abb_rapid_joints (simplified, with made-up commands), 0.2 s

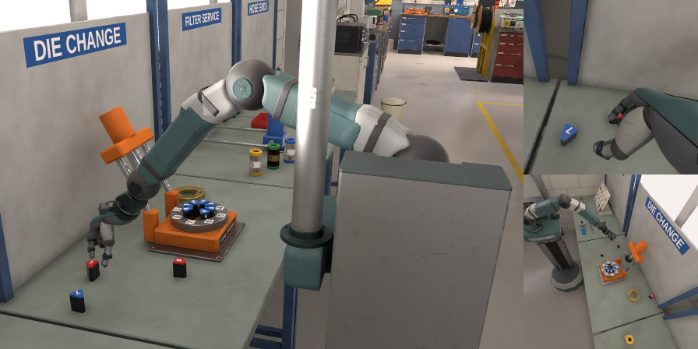R joints -83 64 76 4 31, 116 697 109, -30 9 -95, 52 85 -8, 29, tips 15 16 124, 15 77 125, 6 43 74. Torso joints 818. Base. Camera -873 52 754, 91 23 -35, 25 -97 3
MoveAbsJ [-82.9,63.7,76.1,4.1,31.1], v10, fine, tool0;
g_MoveTo 28.9;
Set_thumb [14.8,16.4,124.1];
Set_index [14.9,77.2,125.4];
Set_middle [5.8,43.5,74.0];
Set_torso [817.8];
Set_base [0.0,0.0,0.0];

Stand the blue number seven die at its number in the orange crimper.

MoveAbsJ [-86.1,65.4,74.3,3.6,33.7], v300, fine, tool0;
g_MoveTo 29.2;
Set_thumb [14.9,16.1,124.1];
Set_middle [5.8,43.4,73.5];
